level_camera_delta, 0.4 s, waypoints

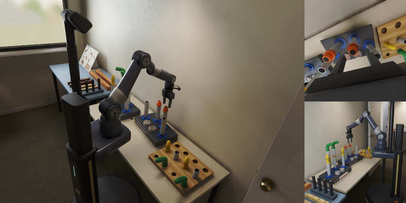R 181 788 1363, 0 100 -1, 51 -1 -86, 62. Base. Camera 1085, 4 49 87, 100 -8 0

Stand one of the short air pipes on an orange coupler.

R532499418501498501500 B500500500
